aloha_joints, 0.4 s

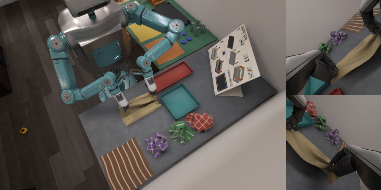R joints 58 20 -55 114 22 -104 60, 512 -76 866, -3 0 -100, 100 -2 -3, 0, tips 16 43 123, 20 57 125, 4 53 123. L joints 97 37 -99 117 46 -78 87, 514 114 865, -3 0 -100, -100 1 3, 0, tips 15 -45 121, 21 -53 124, 4 -55 123. Torso joints 234. Base. Camera 912 -132 1781, -40 19 -90, 51 86 -5
[1.685, 0.642, -1.719, 2.044, 0.806, -1.357, 1.518, 0.00, 0.015, -0.045, 0.121, 0.021, -0.053, 0.124, 0.004, -0.055, 0.123, 1.018, 0.355, -0.956, 1.991, 0.380, -1.812, 1.054, 0.00, 0.016, 0.043, 0.123, 0.020, 0.057, 0.125, 0.004, 0.053, 0.123, 0.234, 0.000, 0.000, 0.000]

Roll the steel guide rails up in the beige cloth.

[1.719, 0.586, -1.690, 1.825, 0.948, -1.282, 1.350, 0.00, 0.017, -0.051, 0.119, 0.021, -0.048, 0.122, 0.004, -0.054, 0.123, 1.106, 0.300, -0.907, 1.779, 0.460, -1.762, 0.956, 0.00, 0.017, 0.053, 0.119, 0.020, 0.047, 0.122, 0.004, 0.052, 0.123, 0.235, 0.000, 0.000, 0.000]
